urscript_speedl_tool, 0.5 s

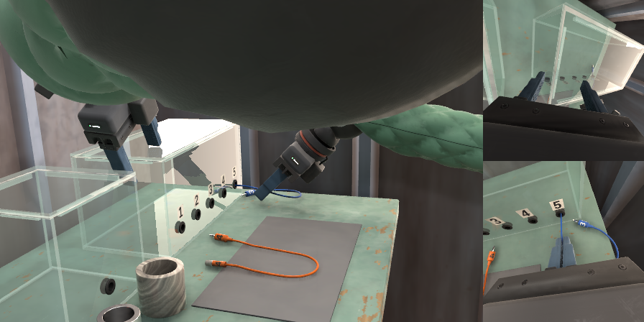R 28 277 858, -67 71 24, 34 1 94, 2. L -150 159 677, 10 86 50, 33 -50 80, 70. Camera 303, -1 25 97, 100 4 0

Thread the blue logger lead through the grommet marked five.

speedl(in_tool([0.046, 0.009, 0.045, 0.00, 0.00, 0.00]), a=5) # right
rq_move(255) # right
speedl(in_tool([0.000, 0.000, 0.000, 0.00, 0.00, 0.00]), a=5) # left
rq_move(99) # left
